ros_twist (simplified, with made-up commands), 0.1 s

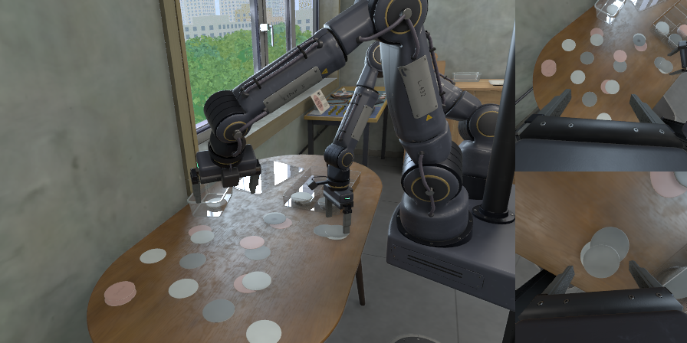R 384 30 791, 0 0 -100, 87 -50 0, 103. L 394 478 1065, 44 -27 -86, -53 -85 0, 110. Base. Camera -167 956 1398, 65 -67 -37, -73 -68 -6

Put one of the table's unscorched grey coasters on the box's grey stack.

right_twist: {linear: {x: 0.000, y: 0.000, z: 0.000}, angular: {x: 0.00, y: 0.00, z: 0.00}}
right_gripper: {position: 0.094}
left_twist: {linear: {x: 0.000, y: 0.000, z: 0.000}, angular: {x: 0.00, y: 0.00, z: 0.00}}
left_gripper: {position: 0.110}
cmd_vel: {linear: {x: 0.000, y: 0.000}, angular: {z: 0.00}}
